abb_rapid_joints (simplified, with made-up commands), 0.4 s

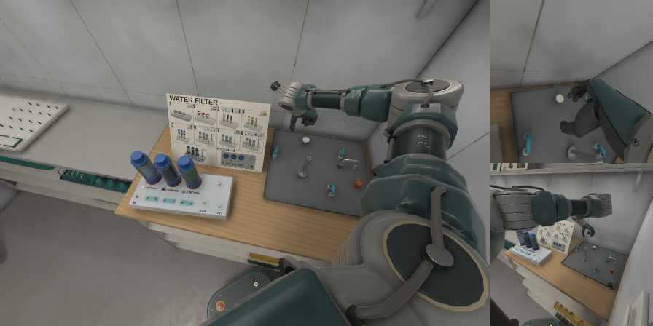R joints 79 64 -105 81 51 -77 114, 533 -501 167, 0 0 -100, 11 -99 0, 52, tips 15 13 124, 24 80 125, 6 81 126, -10 40 66, -22 39 59. Torso joints 836. Base. Head -27 56. Camera 117 -38 746, 50 -25 -83, -45 -89 0
MoveAbsJ [78.9,64.2,-104.5,80.9,51.3,-76.7,114.0], v10, fine, tool0;
g_MoveTo 52.3;
Set_thumb [14.7,13.1,124.2];
Set_index [24.0,80.2,125.4];
Set_middle [6.4,80.6,125.6];
Set_ring [-10.2,39.9,65.5];
Set_little [-21.7,39.4,59.4];
Set_torso [836.5];
Set_base [0.0,0.0,0.0];
Set_head [-26.9,55.7];

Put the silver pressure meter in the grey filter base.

MoveAbsJ [70.5,60.9,-103.5,62.3,52.8,-62.1,106.8], v300, fine, tool0;
Set_thumb [15.1,12.8,124.2];
Set_index [24.8,80.5,125.4];
Set_middle [6.4,80.8,124.9];
Set_ring [-10.2,40.0,65.0];
Set_little [-20.9,38.9,59.5];
Set_base [0.1,0.1,0.0];
Set_head [-26.8,55.7];
